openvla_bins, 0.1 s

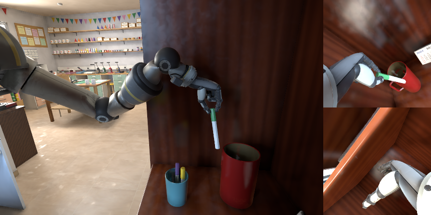R -83 -218 200, 58 -43 69, 75 -5 -66, 81, tips 13 -10 103, 18 89 104, 3 90 105, -11 90 102, -24 88 86. L 157 6 515, 27 90 34, -96 26 7, 3, tips 13 -28 104, 14 -50 105, 6 -38 53, -8 -36 47, -18 -35 43. Camera 497, -4 -95 -31

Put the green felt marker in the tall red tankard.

128 128 128 128 128 128 255 128 128 128 128 128 128 128 128 128 128 128 128 128 128 128 146 128 125 129 128 130 0 128 128 128 128 128 128 128 128 128 128 128 128 128 128 128
